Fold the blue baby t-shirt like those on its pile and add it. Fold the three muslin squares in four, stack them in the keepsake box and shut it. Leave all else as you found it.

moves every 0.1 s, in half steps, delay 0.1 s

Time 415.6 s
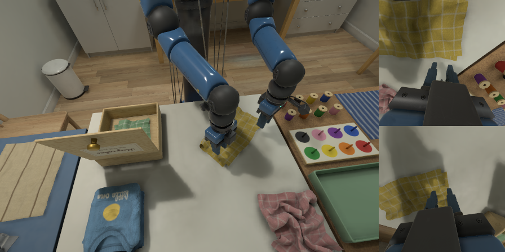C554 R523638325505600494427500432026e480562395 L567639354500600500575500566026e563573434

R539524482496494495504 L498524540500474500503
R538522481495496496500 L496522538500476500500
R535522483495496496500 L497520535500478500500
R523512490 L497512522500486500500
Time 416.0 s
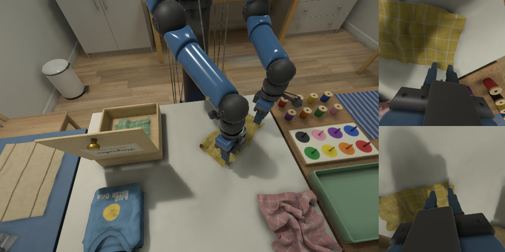C554 R532643321508599492429500429030e486556388 L566644362500600500561500579026e563574441

L498504507500496500503
R500500500 L500500500500500500500
hold
hold
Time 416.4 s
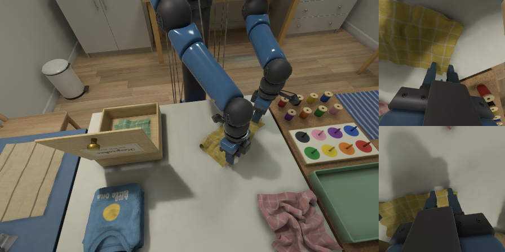C554 R535645320509599490430500428030e489552385 L566645365500600500556500583029e563574444

hold
hold
R498508501 L498508501
R498518501 L498516501
R500520500 L500520500
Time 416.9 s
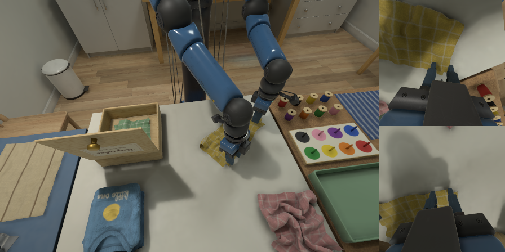C554 R535646320509599490430500428030e489552385 L566646365500600500556500583029e563574444

R500516500 L500518500
R500514500 L500514500
R500510503500500500470 L500510500500500500471
R502504503 L498506497
